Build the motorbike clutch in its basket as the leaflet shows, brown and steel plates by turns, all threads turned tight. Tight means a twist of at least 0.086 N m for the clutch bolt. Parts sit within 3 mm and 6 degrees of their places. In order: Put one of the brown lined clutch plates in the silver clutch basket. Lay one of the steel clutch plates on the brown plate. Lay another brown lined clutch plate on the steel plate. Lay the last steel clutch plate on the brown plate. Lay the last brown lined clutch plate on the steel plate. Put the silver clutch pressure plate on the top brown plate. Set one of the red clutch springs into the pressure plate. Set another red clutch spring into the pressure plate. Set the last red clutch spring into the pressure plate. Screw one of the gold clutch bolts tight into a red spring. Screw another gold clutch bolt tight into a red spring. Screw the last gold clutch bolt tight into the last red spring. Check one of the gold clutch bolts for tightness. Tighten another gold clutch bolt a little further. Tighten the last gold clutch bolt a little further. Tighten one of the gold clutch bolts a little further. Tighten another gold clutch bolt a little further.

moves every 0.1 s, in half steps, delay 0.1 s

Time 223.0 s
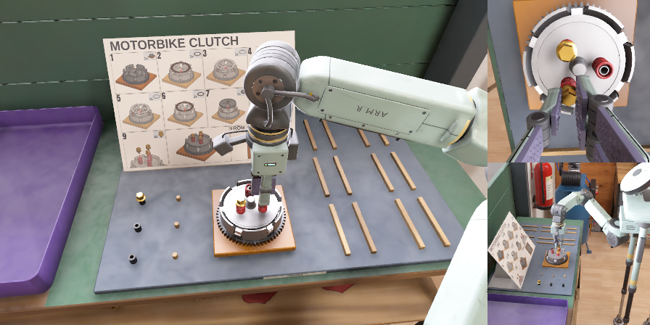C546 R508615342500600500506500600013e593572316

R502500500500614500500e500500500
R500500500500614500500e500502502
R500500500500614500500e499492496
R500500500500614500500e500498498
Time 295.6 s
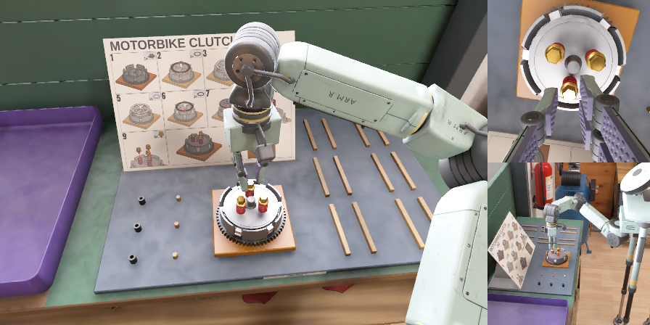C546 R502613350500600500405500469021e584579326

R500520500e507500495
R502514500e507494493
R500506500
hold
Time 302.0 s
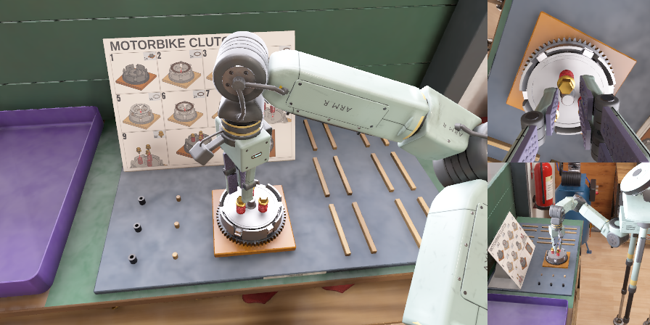C546 R498612341500600500442500582021e582579326

R497506495500440500500e500498500
R499510496500456500500
R498518498
R500518500
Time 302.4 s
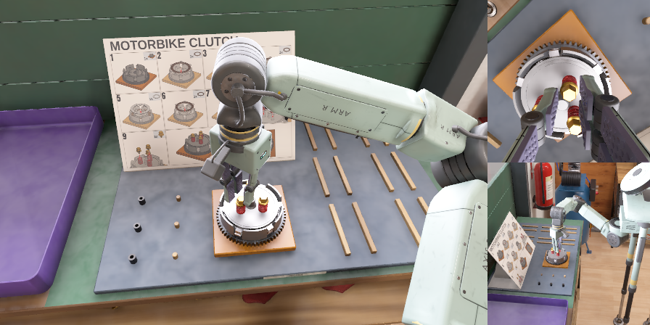C546 R497614340500600500416500554021e582580327

R500510502500500500500
hold
R500500500
hold
R500500500500500500479
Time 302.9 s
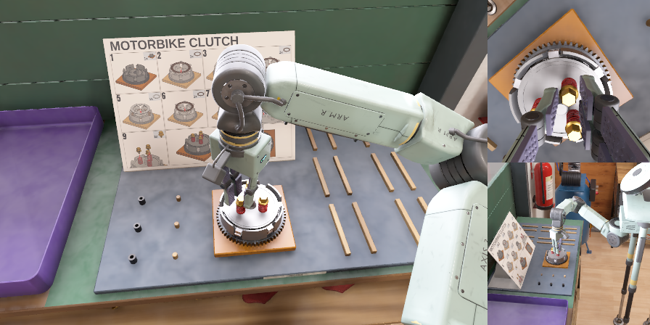C546 R497616340500600500416500554021e583581328

hold
hold
hold
hold
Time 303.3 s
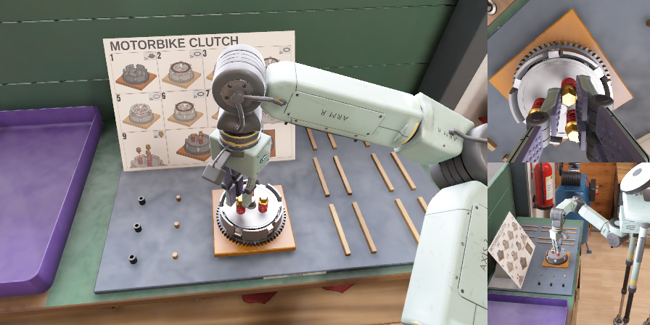C546 R497616341500600500416500554014e582581328

hold
R500500500500502500500
R500500500500506500500
R500500500500524500500
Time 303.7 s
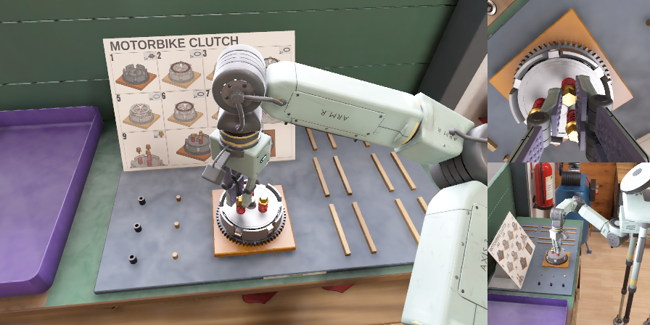C546 R497616341500600500416500555013e583581328

R500500500500550500500
R500500500500574500500
R500500500500590500500
R500500500500598500500
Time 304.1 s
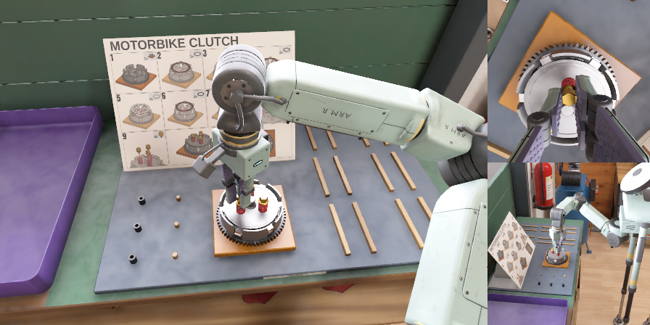C546 R497616341500600500443500582013e583577325

R500500500500600500500e503478486
R500500500500600500500e502486490
R500500500500602500500e500500500
R500500500500582500500
